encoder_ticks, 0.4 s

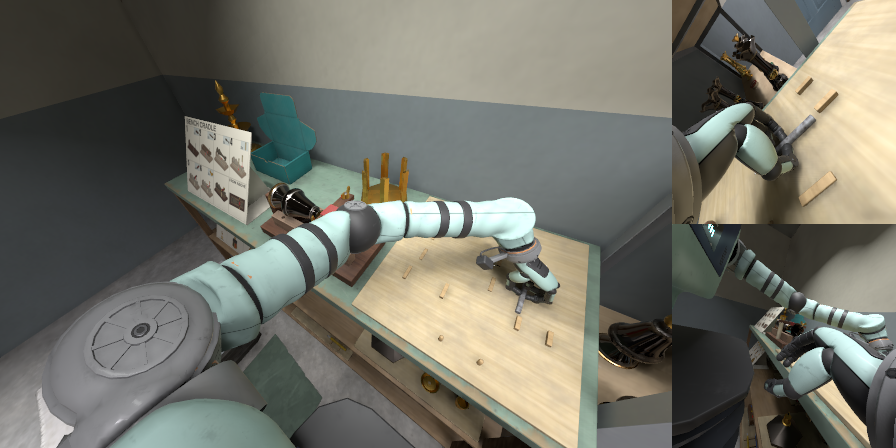R joints -9 60 -19 142 124 -43 -29, 223 -102 866, -27 72 -65, 52 67 53, 30, tips 13 18 104, 18 60 105, 3 61 105. L joints 82 19 -67 57 117 -67 -30, 560 -78 808, 0 0 -100, 2 100 0, 0, tips 15 -30 90, 16 -47 92, 5 -37 55. Torso joints 191. Base. Head 38 36. Camera 161 53 1313, 51 50 -70, 61 -78 -12
1946,2731,1828,3661,3453,1563,1714,30,13,18,104,18,60,105,3,61,105,2984,2263,1289,2691,3380,1290,1709,0,15,-30,90,16,-47,92,5,-37,55,191,0,0,2048,2485,2462

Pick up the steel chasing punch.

1945,2731,1828,3661,3453,1563,1714,30,13,18,104,18,60,105,4,61,105,2998,2277,1294,2716,3385,1281,1736,0,17,-46,81,19,-31,81,5,-38,53,191,0,0,2048,2485,2462
